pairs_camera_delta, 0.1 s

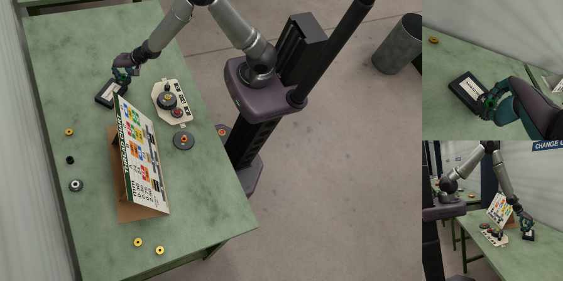R -376 -273 1487, -18 46 87, -96 -29 -5, 18, tips 16 29 124, 24 62 125, 5 61 125, -10 42 56, -22 42 51. Base. Camera 1335, 18 -46 -87

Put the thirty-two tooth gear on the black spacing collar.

position x=+69 y=-8 z=+6 rotation rx=-0.9 ry=+3.0 rz=+4.5 grip=-14 thumb thumb_x=+1 thumb_y=+27 thumb_z=-10 index index_x=-2 index_y=-12 index_z=-5 middle middle_x=+0 middle_y=-14 middle_z=-7 ring ring_x=+0 ring_y=+0 ring_z=+0 little little_x=+1 little_y=+0 little_z=+0 | base forward=+0 left=+0 turn_left=+0.0
